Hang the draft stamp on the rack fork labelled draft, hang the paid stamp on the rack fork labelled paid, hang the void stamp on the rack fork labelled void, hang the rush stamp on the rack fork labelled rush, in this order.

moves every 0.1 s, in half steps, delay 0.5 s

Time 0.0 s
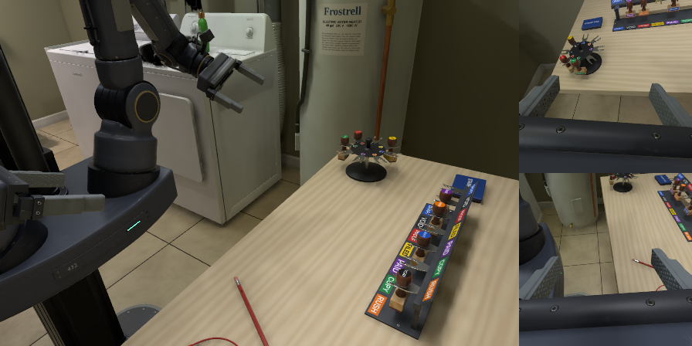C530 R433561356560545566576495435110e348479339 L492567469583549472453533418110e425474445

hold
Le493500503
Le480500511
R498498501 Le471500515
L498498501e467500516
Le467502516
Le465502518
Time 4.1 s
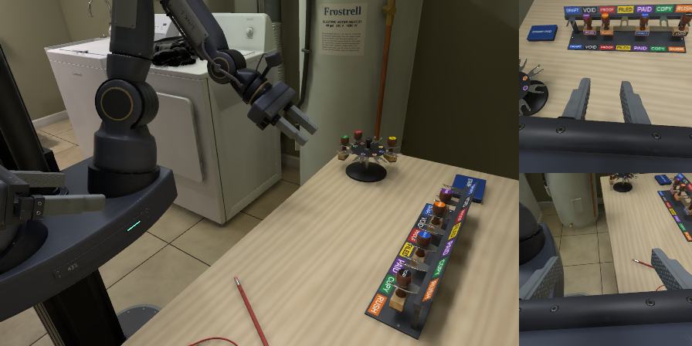C530 R433561356560545566576495435110e348479339 L523577423572560465446517418036e439479469

L512504483
L512502480500500503500
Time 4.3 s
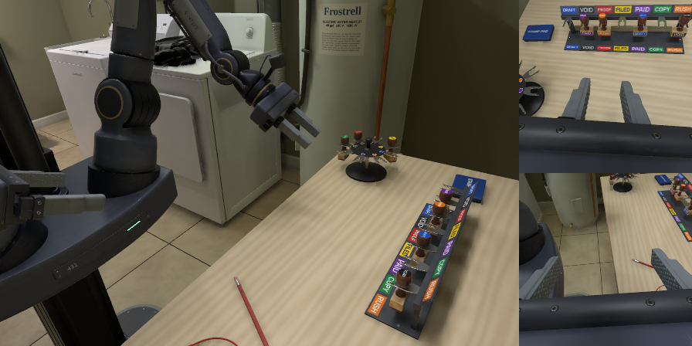C530 R433561356560545566576495435110e348479339 L524578421571561464445516418036e442479467

L521506465498500504500
L538512439497502505500e542506430
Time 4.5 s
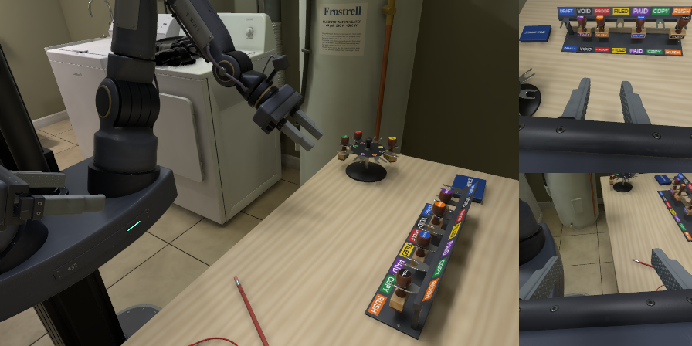C530 R433561356560545566576495435110e348479339 L525578418571561464445515418036e443479464

L551518420496502508500e550512409
L555518412495502509500e549520411
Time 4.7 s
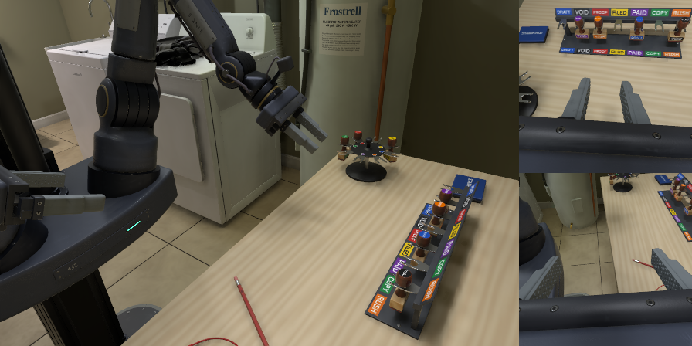C530 R433561356560545566576495435110e348479339 L527579416570562464445515418036e445479461

L553520416495502509500e550526429
L555526422495502509500e557534441
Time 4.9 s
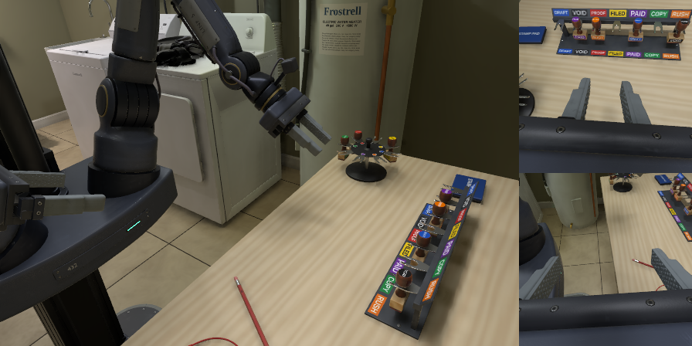C530 R433561356560545566576495435110e348479339 L528579414569562464445514418036e447479458

L554534430495502509500e563540460
L552540443496500508500e565544476
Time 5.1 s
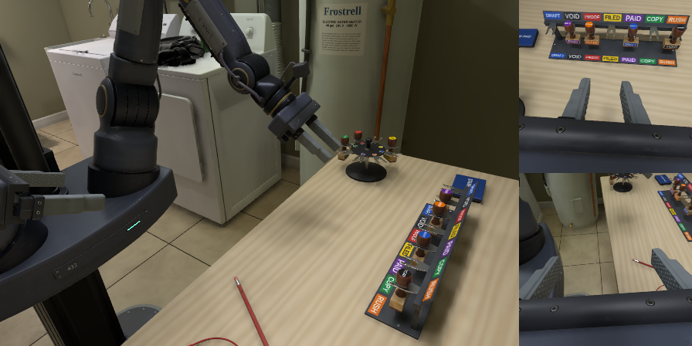C530 R433561356560545566576495435110e348479339 L533581406567564462444511418036e451480452

L538534461498500507500e554540490
L527526476e539530497
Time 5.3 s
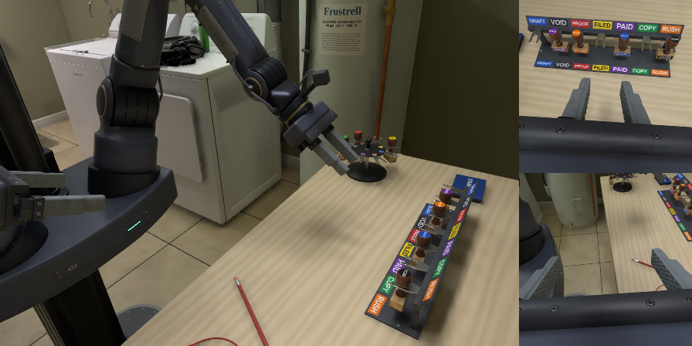C530 R433561356560545566576495435110e348479339 L539583397565565461443508418036e457482442

L514516489498502501500e524520501
hold
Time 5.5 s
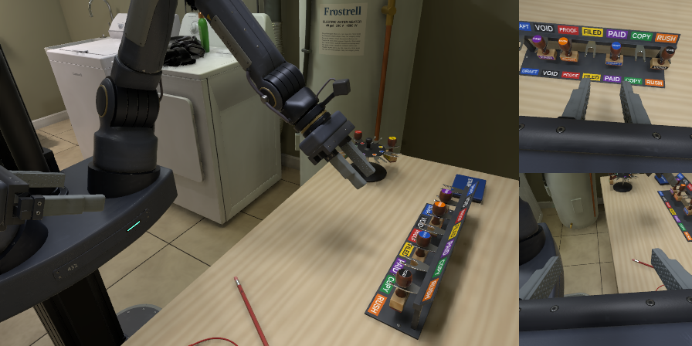C530 R433561356560545566576495435110e348479339 L546586389562567459442504419036e463485435

hold
hold
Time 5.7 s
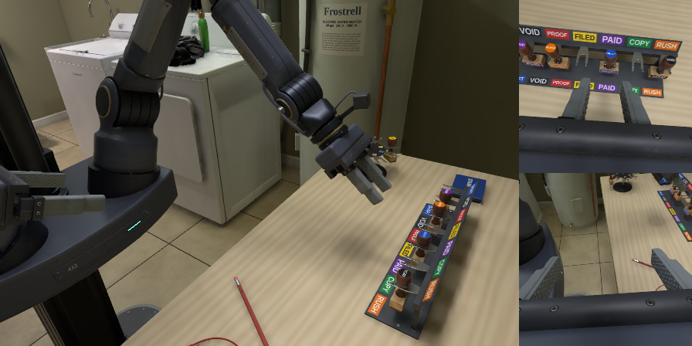C530 R433561356560545566576495435110e348479339 L551591383560569459442502418036e470490433

hold
hold
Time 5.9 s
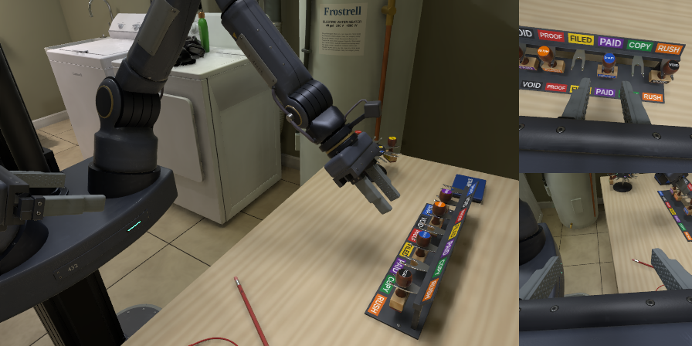C530 R433561356560545566576495435110e348479339 L553593381559569458442501419036e474493432

hold
L497496503
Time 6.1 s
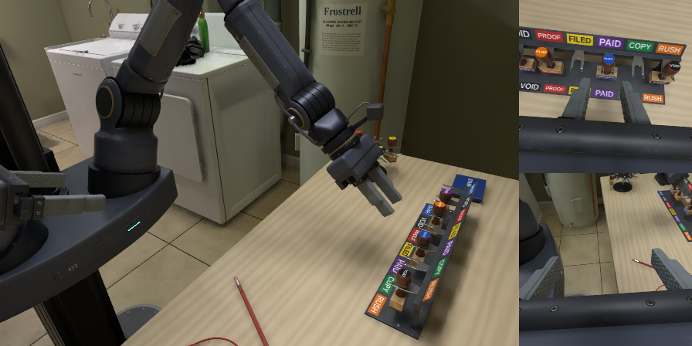C530 R433561356560545566576495435110e348479339 L554594380559569458441500419036e475494432

hold
L498498501
hold
L500500500
L505504496
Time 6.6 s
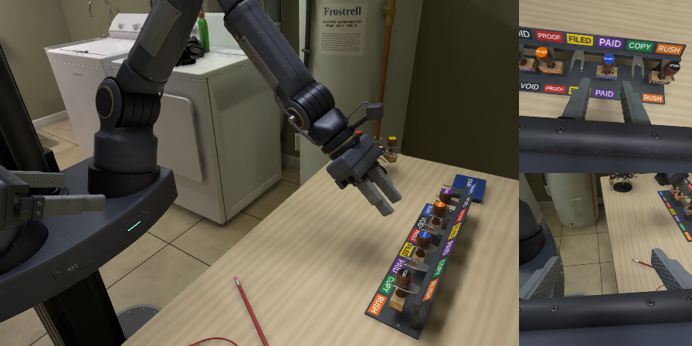C530 R433561356560545566576495435110e348479339 L554594380559569458441500419036e475494432

L511512491
L519520485
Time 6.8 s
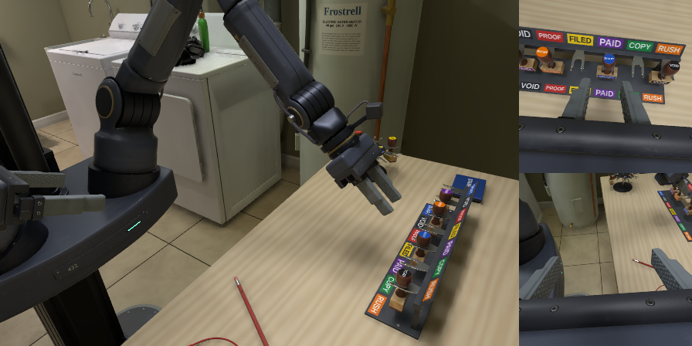C530 R433561356560545566576495435110e348479339 L554594381559569458441500419036e475494433

L524524478
L527528476
L528530475
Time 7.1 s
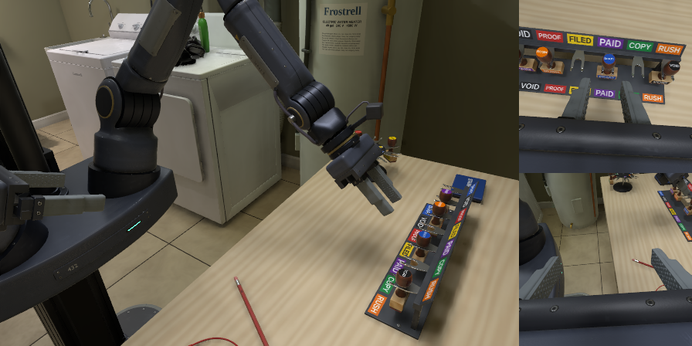C530 R433561356560545566576495435110e348479339 L554594381559569458441500419036e475494432

L528528477
L525526477
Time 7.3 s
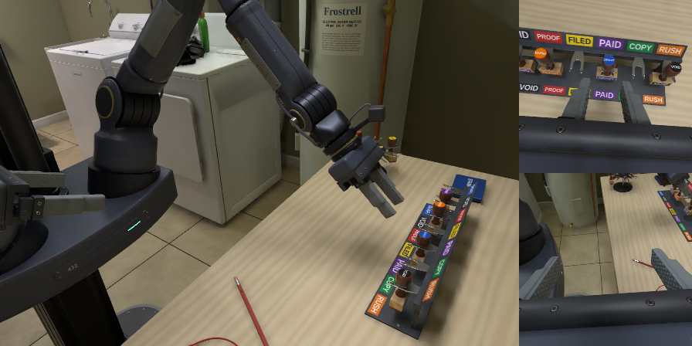C530 R433561356560545566576495435110e348479339 L555595380559569458441500419036e476496431

L521522481
L516516487
